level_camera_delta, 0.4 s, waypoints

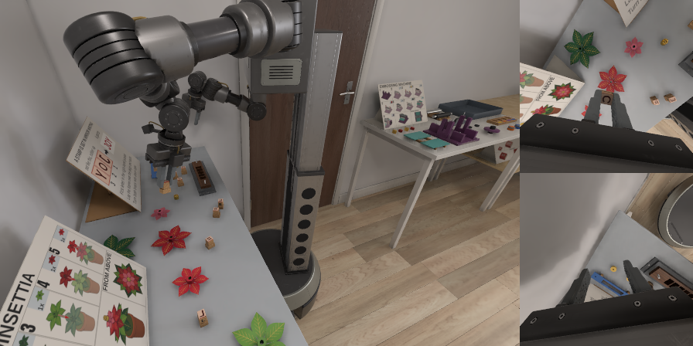R -354 454 1219, -30 95 3, 88 29 -37, 60. L -275 413 595, -29 95 -7, 61 24 76, 19. Base. Camera 1441, 1 54 84, 100 -1 0

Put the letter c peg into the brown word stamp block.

R500500500 L509541652512525496482 B500500500
